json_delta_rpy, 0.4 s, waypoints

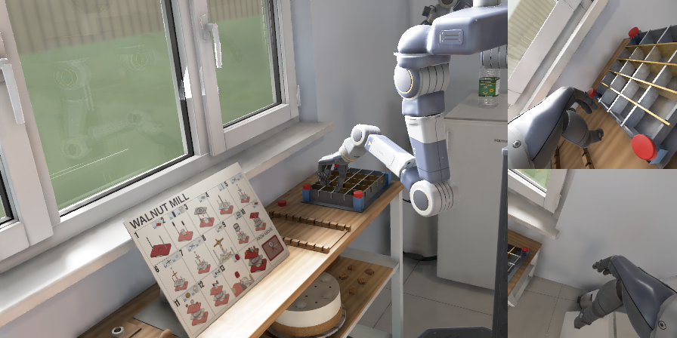R 460 -374 422, 0 0 -100, 100 0 0, 96, tips 15 -12 123, 21 106 124, 4 106 125, -13 107 122, -28 104 102. L 450 147 88, 16 16 -97, -98 10 -15, 38, tips 15 -20 125, 24 -74 126, 6 -73 125, -10 -40 66, -21 -39 60. Base. Camera -590 1290 706, 74 -59 -33, -65 -75 -10

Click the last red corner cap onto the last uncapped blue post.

{"right": {"rotation": {"roll": 0.0, "pitch": 0.1, "yaw": 0.0}}, "left": {"position": {"x": 74.6, "y": 42.6, "z": -16.1}, "rotation": {"roll": 11.4, "pitch": -1.7, "yaw": -22.9}, "thumb": {"thumb_x": 0.1, "thumb_y": 0.2, "thumb_z": 0.0}, "index": {"index_x": 0.0, "index_y": 0.4, "index_z": -0.4}, "middle": {"middle_x": 0.0, "middle_y": 0.7, "middle_z": 0.5}, "ring": {"ring_x": 0.0, "ring_y": 0.1, "ring_z": 0.0}, "little": {"little_x": 0.1, "little_y": -0.3, "little_z": -0.5}}, "base": {"forward": -0.1, "left": 0.1, "turn_left": 0.0}}
